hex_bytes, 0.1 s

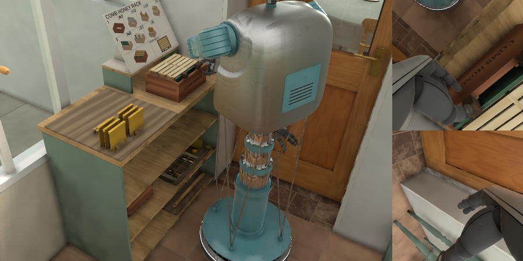R 506 1211 1573, 54 52 -66, 63 27 73, 96, tips 15 -12 123, 21 106 124, 4 106 125. L 57 903 1809, -78 40 48, -34 -92 21, 16, tips 15 -28 124, 15 -74 125, 6 -44 74. Base. Camera 1822, 2 58 81, 100 -3 0

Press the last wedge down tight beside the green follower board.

8008008008008008000008008008008008008008008008008048797B4800800800EDA7FB80E80D800800800800800800800800800
